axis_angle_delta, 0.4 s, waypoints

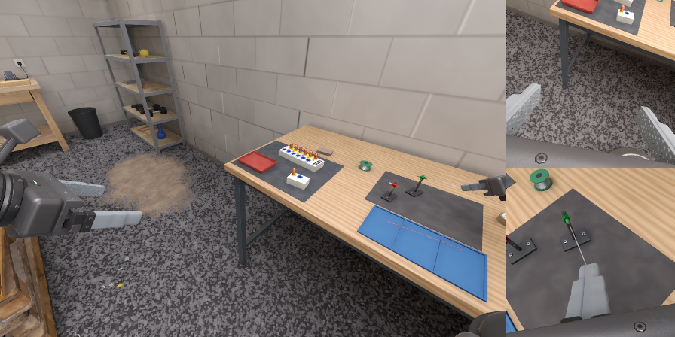R 361 -872 936, 71 -16 -69, -17 -98 6, 0. L 472 95 1102, 45 -62 -64, -82 -57 -2, 110. Base. Camera 133 -33 1345, 78 -31 -54, -37 -93 0

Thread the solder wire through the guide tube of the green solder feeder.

right position: 0.5 0.0 -0.4; rotation: 0.38 0.92 0.00 0.5; gripper: 0.0
left position: 0.0 0.0 0.0
base: 0.0 0.0 0.0
